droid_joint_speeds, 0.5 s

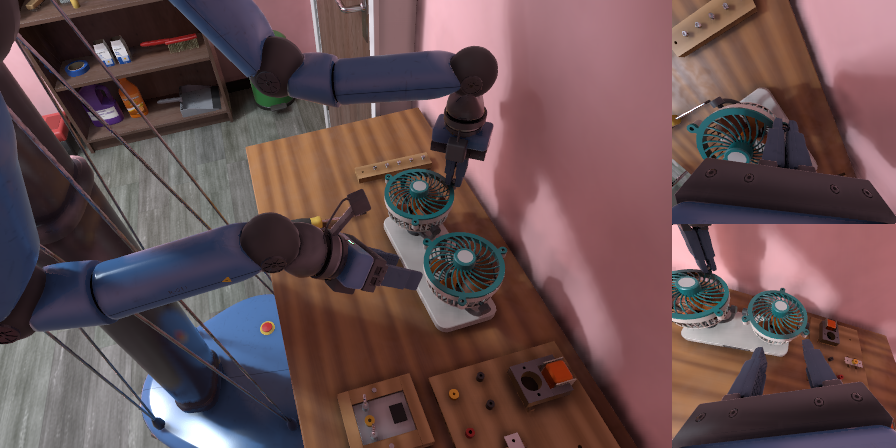R joints -6 -29 126 1 -45 151, 428 -175 184, 78 9 -62, 39 -84 37, 51. L joints -19 29 69 0 -98 -101, 579 46 143, 0 0 -100, 87 -49 0, 8. Torso joints 794. Base. Camera 335 -557 768, 1 64 -76, 99 -11 -8

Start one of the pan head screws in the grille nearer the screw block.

[0.00, 0.00, 0.00, 0.00, 0.00, 0.00, 0.46, 0.00, 0.00, -0.01, 0.00, 0.00, -0.69, 0.79, 0.000, 0.000, 0.000, 0.000]
